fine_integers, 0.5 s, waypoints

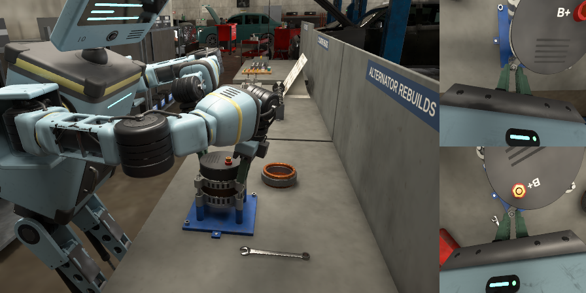R 527 -132 1000, -20 5 -98, 25 97 0, 12. L 402 -10 1000, 20 -5 -98, -26 -97 0, 14. Base. Camera 569 -885 1397, -12 92 -38, 99 12 -2
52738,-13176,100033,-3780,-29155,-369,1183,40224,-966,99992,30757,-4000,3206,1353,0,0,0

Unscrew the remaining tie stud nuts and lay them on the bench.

52639,-13063,100124,-772,-29336,-72,2683,40326,-1229,100099,31172,-657,3384,2852,4,12,1
